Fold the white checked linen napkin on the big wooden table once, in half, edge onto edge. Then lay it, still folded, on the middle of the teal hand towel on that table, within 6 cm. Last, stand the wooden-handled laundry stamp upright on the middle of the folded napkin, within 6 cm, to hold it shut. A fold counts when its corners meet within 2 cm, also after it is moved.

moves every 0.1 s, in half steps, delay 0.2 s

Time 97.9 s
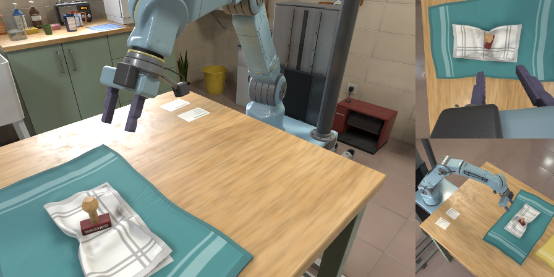C531 R463561361471586458418500557050e520516452

hold
hold
hold
hold
hold
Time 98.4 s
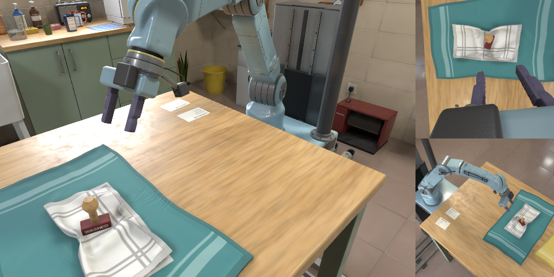C531 R463561361471586458418500557050e520517452

done
